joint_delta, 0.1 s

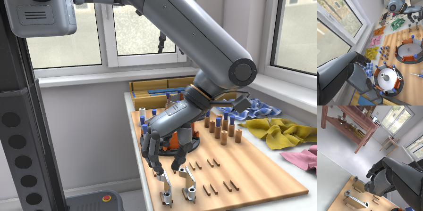R joints 55 83 -103 66 -71 87 -12, 332 -544 100, -7 0 -100, -100 3 7, 17, tips 17 30 123, 25 64 125, 6 64 125, -13 40 66. L joints 76 55 -76 105 -106 47 -158, 499 -30 275, 1 -1 -100, -65 76 -1, 96, tips 17 13 122, 29 -106 123, 6 -107 125, -18 -107 121. Torso joints 757. Base. Camera 236 -916 368, 20 92 -34, 97 -23 -4

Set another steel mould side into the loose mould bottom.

R490487500485503493496501t500500501i500500500m500501500r500500500 L500500500499500500500500t500500500 B500500500
